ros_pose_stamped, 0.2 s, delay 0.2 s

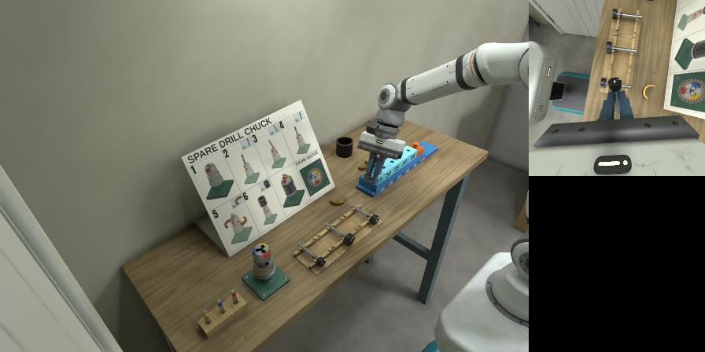R 479 61 1027, -10 44 -89, 97 24 1, 9. Base. Camera 3 753 1690, 65 -45 -61, -63 -77 -9
pose: {position: {x: 0.4792, y: 0.0614, z: 1.0268}, orientation: {x: -0.599, y: -0.766, z: -0.147, w: 0.181}}
gripper: {position: 0.0087}
base: {forward: 0.0000, left: 0.0000, turn_left: 0.000}

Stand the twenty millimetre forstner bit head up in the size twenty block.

pose: {position: {x: 0.4952, y: -0.0141, z: 1.0406}, orientation: {x: -0.737, y: -0.549, z: -0.320, w: 0.231}}
gripper: {position: 0.0005}
